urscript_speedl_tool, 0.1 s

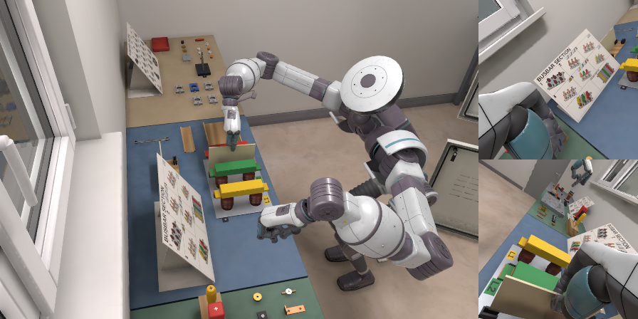R -11 1095 1324, -5 100 -8, -2 -8 -100, 0, tips 21 50 153, 25 68 154, 8 56 79. L 119 957 734, 0 100 0, 98 0 -22, 0, tips 30 -55 100, 26 -59 154, 8 -55 93. Base. Camera 1262, 1 66 75, 100 -2 0

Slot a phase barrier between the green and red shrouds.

speedl(in_tool([0.006, 0.000, 0.023, -0.02, -0.04, 0.00]), a=5) # right
rq_move(255) # right
set_thumb([0.000, 0.000, 0.000]) # right
set_index([0.000, 0.000, 0.000]) # right
set_middle([0.000, 0.000, 0.000]) # right
speedl(in_tool([0.000, 0.000, 0.000, 0.00, 0.00, 0.00]), a=5) # left
rq_move(255) # left
set_thumb([0.000, 0.000, 0.000]) # left
set_index([0.000, 0.000, 0.000]) # left
set_middle([0.000, 0.000, 0.000]) # left
set_base([0.000, 0.000, 0.00])
